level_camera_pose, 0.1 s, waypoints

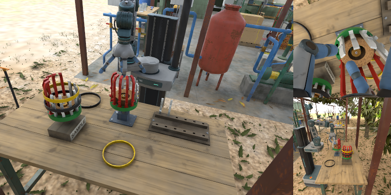R -80 440 872, 0 100 0, 23 0 -97, 29, tips 0 -24 157, 113 0 146, 0 24 157, -114 0 147. Base. Camera 714, 6 56 83, 99 -10 0
R480610468500600500523500403029t500500500i500500500m500500500r500500500 B500500500

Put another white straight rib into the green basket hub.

R497599463500600500491500400031i510500493m500501500r491500492
